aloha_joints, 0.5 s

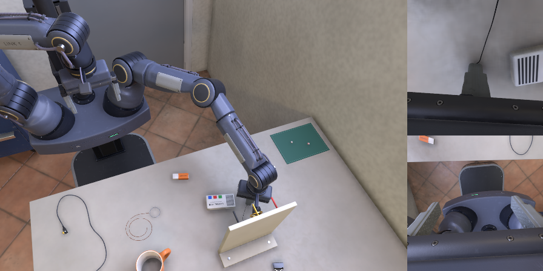R joints -52 22 6 77 -13 97 58, 305 49 394, 0 0 -100, 0 -100 0, 110. L joints 28 67 21 38 -40 73 -47, 632 435 12, 0 0 -100, -60 -80 0, 0. Torso joints 498. Base. Camera 886 72 1026, -48 27 -83, 42 91 6
[0.488, 1.164, 0.373, 0.656, -0.700, 1.281, -0.817, 0.00, -0.907, 0.388, 0.103, 1.352, -0.225, 1.701, 1.012, 1.00, 0.498, 0.000, 0.000, 0.000]

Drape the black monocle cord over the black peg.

[0.489, 1.140, 0.375, 0.687, -0.685, 1.272, -0.758, 0.00, -0.907, 0.388, 0.103, 1.352, -0.225, 1.701, 1.013, 1.00, 0.498, 0.000, 0.000, 0.000]
